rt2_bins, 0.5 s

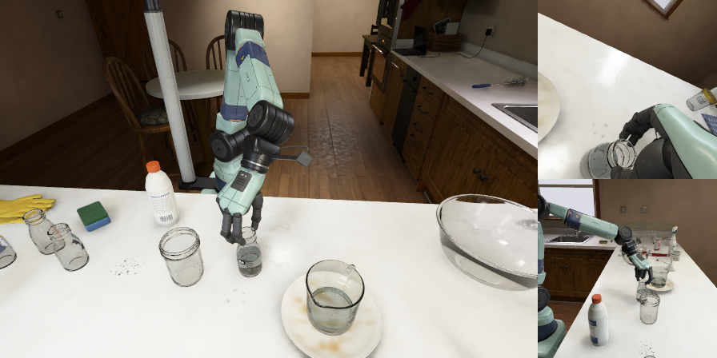R 176 -489 122, 0 0 -100, -50 -87 0, 34, tips 16 21 124, 24 70 125, 6 71 125, -10 41 57, -22 41 52. Camera 291 -930 554, -12 83 -55, 99 12 -3

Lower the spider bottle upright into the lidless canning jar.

0 108 124 192 128 128 118 205 128 128 128 128 128 128 128 128 128 128 129 127 128 128 128
